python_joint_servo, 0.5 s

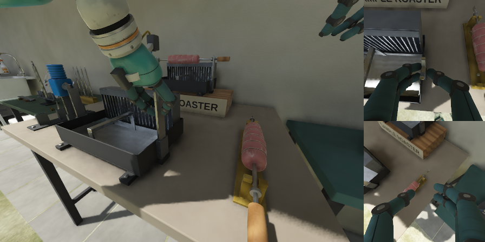R joints 61 83 -20 110 86 -82 112, 520 -325 1123, 54 18 -82, 32 -95 0, 37, tips 0 -28 145, 12 27 147, -12 26 146. L joints 80 50 -63 121 -128 80 -28, 491 54 958, 53 -20 -83, -42 -91 -5, 9, tips 0 13 144, 12 -13 145, -12 -13 146. Torso joints 471. Base. Head 0 24. Camera 200 0 1056, 91 0 -41, 0 -100 0
right.servo_j([1.061, 1.453, -0.349, 1.914, 1.503, -1.439, 1.962])
right.gripper.move(0.037)
right.move_thumb(0.000, -0.028, 0.145)
right.move_index(0.012, 0.027, 0.147)
right.move_middle(-0.012, 0.026, 0.146)
left.servo_j([1.392, 0.876, -1.108, 2.115, -2.241, 1.399, -0.492])
left.gripper.move(0.009)
left.move_thumb(0.000, 0.013, 0.144)
left.move_index(0.012, -0.013, 0.145)
left.move_middle(-0.012, -0.013, 0.146)
torso.move(0.471)
base.move(0.000, 0.000, 0.000)
head.move(-0.001, 0.419)

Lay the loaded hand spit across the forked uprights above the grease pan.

right.move_thumb(0.000, -0.027, 0.145)
left.servo_j([1.426, 0.886, -1.082, 2.120, -2.192, 1.422, -0.499])
left.gripper.move(0.017)
left.move_thumb(0.000, 0.017, 0.145)
left.move_index(0.012, -0.016, 0.146)
left.move_middle(-0.012, -0.017, 0.146)
head.move(0.000, 0.417)
